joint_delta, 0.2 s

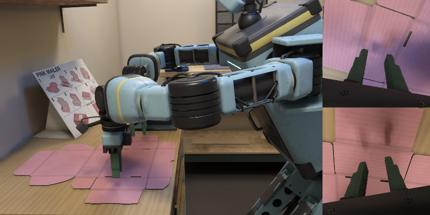R joints 115 34 -94 105 -94 86 -32, 483 -133 47, -1 0 -100, -97 -23 1, 30. L joints 116 37 -95 95 -93 83 -126, 536 188 46, 1 0 -100, -7 -100 0, 30. Torso joints 391. Base. Camera 435 1101 457, -3 -97 -25, -100 4 -4

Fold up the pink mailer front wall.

R501501500502500500499500 L500501500501500500501500 B500500500
